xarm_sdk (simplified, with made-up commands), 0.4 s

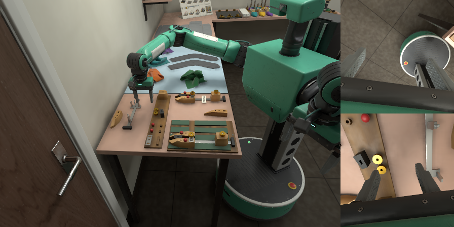R 679 -229 921, -1 0 -100, 89 -46 -1, 64. L 398 399 1058, 0 0 -100, 0 -100 0, 110. Base. Camera 828 599 1492, -25 -74 -63, -93 37 -7
right.set_servo_cartesian([678.7, -228.9, 921.3, -179.7, 0.0, 62.9])
right.set_gripper_position(492)
left.set_servo_cartesian([398.5, 399.1, 1058.2, -180.0, 0.1, 0.1])
left.set_gripper_position(850)
base.move(0.0, 0.0, 0.0)

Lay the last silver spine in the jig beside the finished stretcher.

right.set_servo_cartesian([709.8, -311.6, 912.2, -179.8, 0.0, 62.8])
left.set_servo_cartesian([398.5, 398.9, 1058.2, -179.9, 0.1, 0.1])
base.move(-0.1, 0.0, 0.0)
